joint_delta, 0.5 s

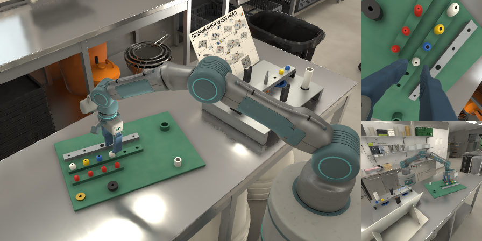R joints -45 62 55 -3 58 117, 577 522 74, 10 3 -99, 94 33 10, 33. Torso joints 278. Base. Camera -457 710 1041, 70 -32 -64, -42 -91 1

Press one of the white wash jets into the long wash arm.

R494527501498473508500 B500500500
